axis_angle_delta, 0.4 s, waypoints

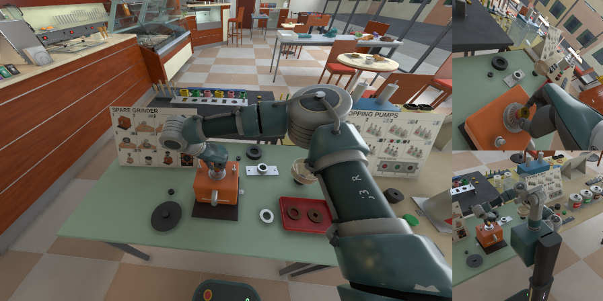R 477 78 187, 0 0 -100, 36 -93 0, 9, tips 16 30 124, 16 64 125, 7 45 63, -10 43 56, -22 41 51. Base. Head 6 46. Camera 134 8 634, 69 7 -72, 10 -99 0

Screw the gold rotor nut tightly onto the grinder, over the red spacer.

position: -0.1 0.0 -0.2; rotation: -0.01 0.02 -1.00 11.1; gripper: 0.0; thumb: 0.2 1.8 -0.6; index: 0.2 -1.8 -0.6; middle: 0.0 0.0 0.0; ring: 0.0 0.0 -0.1; little: 0.1 -0.1 0.1
base: 0.0 -0.1 0.0
